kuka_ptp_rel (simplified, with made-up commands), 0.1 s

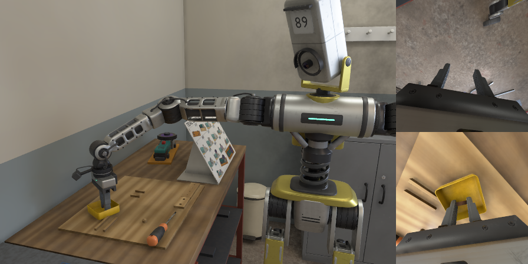R joints 108 90 -137 57 -74 66 -2, 271 -693 33, 0 0 -100, -56 -83 0, 23. L joints 116 62 -122 113 98 -78 107, 403 290 153, 0 0 -100, -88 48 0, 55. Torso joints 467. Base. Camera 1110 -44 584, -91 -32 -27, -33 94 -1

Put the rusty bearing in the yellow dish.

R: PTP_REL {A1 0.06, A2 0.09, A3 0.08, A4 0.15, A5 -0.21, A6 0.02, A7 0.13}
R: GRIP(36.2)
L: PTP_REL {A1 0.01, A2 0.05, A3 0.00, A4 0.02, A5 -0.01, A6 0.00, A7 -0.03}
